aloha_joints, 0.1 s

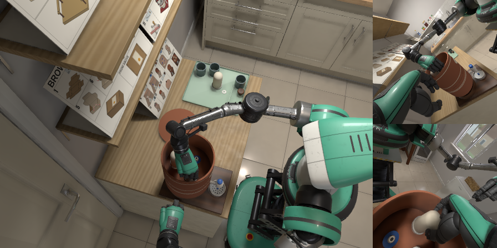R joints 102 -4 -80 40 126 -97 -78, 481 106 319, 0 0 -100, -64 77 0, 30, tips 15 15 125, 15 76 125, 7 44 74, -9 41 65, -22 39 59. L joints 69 56 -25 81 114 -100 -60, 484 298 388, 19 -25 -95, -4 97 -26, 24, tips 15 -27 124, 23 -67 125, 6 -66 125, -10 -40 66, -22 -40 59. Torso joints 315. Base. Camera 382 484 1556, 13 -42 -90, -96 -29 0
[1.210, 0.979, -0.444, 1.409, 1.987, -1.742, -1.047, 0.25, 0.015, -0.027, 0.124, 0.023, -0.067, 0.125, 0.006, -0.066, 0.125, -0.010, -0.040, 0.066, -0.022, -0.040, 0.059, 1.775, -0.076, -1.399, 0.696, 2.192, -1.690, -1.368, 0.31, 0.015, 0.015, 0.125, 0.015, 0.076, 0.125, 0.007, 0.044, 0.074, -0.009, 0.041, 0.065, -0.022, 0.039, 0.059, 0.315, 0.000, 0.000, 0.000]

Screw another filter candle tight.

[1.210, 0.980, -0.443, 1.410, 1.988, -1.742, -1.046, 0.25, 0.015, -0.028, 0.124, 0.023, -0.067, 0.125, 0.006, -0.066, 0.125, -0.010, -0.040, 0.066, -0.021, -0.040, 0.059, 1.774, -0.050, -1.401, 0.744, 2.184, -1.657, -1.325, 0.15, 0.016, 0.031, 0.122, 0.017, 0.061, 0.122, 0.007, 0.044, 0.071, -0.009, 0.041, 0.063, -0.020, 0.039, 0.057, 0.315, 0.000, 0.000, 0.000]
